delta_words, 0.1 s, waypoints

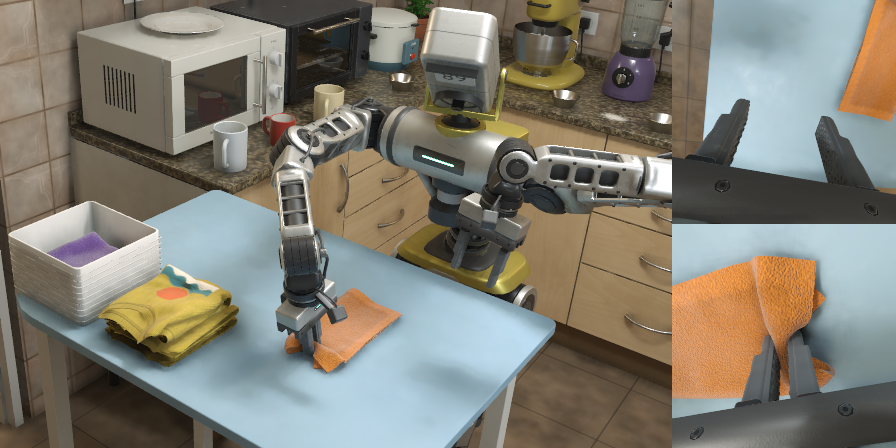R 11 890 1256, 13 97 18, -57 22 -79, 9. L 280 725 1267, -18 98 0, -81 -15 57, 60. Base. Camera 906, 3 46 89, 100 -6 0

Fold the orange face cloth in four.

R right 10 up 30 away 10 tipnear 5 tipleft 4 close 5 L right 0 tipaway 1 B500500500
